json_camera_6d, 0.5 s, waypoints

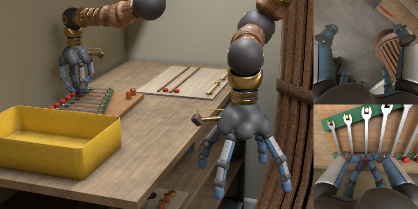R -314 -63 2083, 3 95 32, -88 17 -44, 15, tips 0 -16 178, 17 0 178, 1 19 179, -18 0 178. L 202 163 1233, 3 95 32, -80 -17 57, 195, tips 0 110 179, 110 0 179, 0 -110 179, -110 0 179. Base. Camera 653, -2 -95 -32
{"right": {"position": [-0.314, -0.063, 2.083], "rotation": [0.468, 0.267, -0.842, -0.883, 0.169, -0.437], "gripper": 0.015, "thumb": [0.000, -0.016, 0.178], "index": [0.017, 0.000, 0.178], "middle": [0.001, 0.019, 0.179], "ring": [-0.018, 0.000, 0.178]}, "left": {"position": [0.202, 0.163, 1.233], "rotation": [-0.596, 0.272, -0.755, -0.802, -0.170, 0.572], "gripper": 0.195, "thumb": [0.000, 0.110, 0.179], "index": [0.110, 0.000, 0.179], "middle": [0.000, -0.110, 0.179], "ring": [-0.110, 0.000, 0.179]}, "base": [0.000, 0.000, 0.000]}

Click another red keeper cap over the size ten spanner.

{"right": {"position": [-0.311, -0.071, 2.081], "rotation": [0.467, 0.269, -0.843, -0.884, 0.168, -0.436], "gripper": 0.021, "thumb": [0.000, -0.020, 0.178], "index": [0.020, -0.001, 0.178], "middle": [0.001, 0.022, 0.179], "ring": [-0.021, 0.000, 0.178]}, "left": {"position": [0.203, 0.163, 1.232], "rotation": [-0.596, 0.272, -0.756, -0.802, -0.171, 0.572], "gripper": 0.195, "thumb": [0.000, 0.110, 0.179], "index": [0.110, 0.000, 0.179], "middle": [0.000, -0.110, 0.179], "ring": [-0.110, 0.000, 0.179]}, "base": [0.000, 0.000, 0.000]}
